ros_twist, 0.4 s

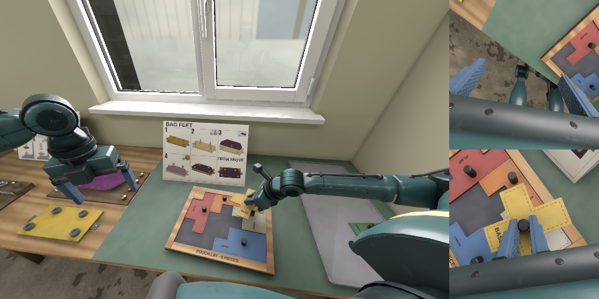R 418 -226 91, 45 33 -83, 60 -80 1, 17. L 437 181 274, 0 0 -100, 0 -100 0, 110. Base. Head -18 36. Camera 112 -27 586, 77 -25 -59, -31 -95 0

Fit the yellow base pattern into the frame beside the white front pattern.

right_twist: {linear: {x: -0.020, y: 0.191, z: -0.023}, angular: {x: 0.01, y: -0.01, z: 0.46}}
right_gripper: {position: 0.000}
left_twist: {linear: {x: 0.000, y: 0.000, z: 0.000}, angular: {x: 0.00, y: 0.00, z: 0.00}}
left_gripper: {position: 0.110}
cmd_vel: {linear: {x: 0.000, y: 0.000}, angular: {z: 0.000}}
head: {pan: 0.00, tilt: 0.00}
